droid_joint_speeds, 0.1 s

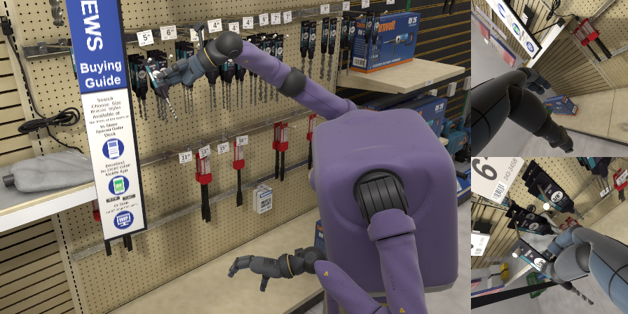R joints 139 -17 -77 29 -113 77 -16, 681 86 1311, 79 60 -14, 36 -64 -68, 0, tips 17 34 105, 26 47 106, 7 47 106. L joints -10 39 -17 144 -20 -56 50, 433 249 777, 51 0 -86, -86 1 -51, 83, tips 17 11 104, 26 -92 107, 7 -92 107. Torso joints 214. Camera 336 1144 1613, 12 -89 -45, -99 -13 -2

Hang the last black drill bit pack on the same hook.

[0.03, -0.03, 0.01, -0.04, 0.01, 0.01, -0.02, 1.00, 0.000, 0.000, 0.000, 0.000, 0.000, 0.000, 0.000, 0.000, 0.000, 0.00, 0.00, 0.00, 0.00, 0.00, 0.00, 0.00, 0.00, 0.000, 0.000, 0.000, 0.000, 0.000, 0.000, 0.000, 0.000, 0.000, 0.000]
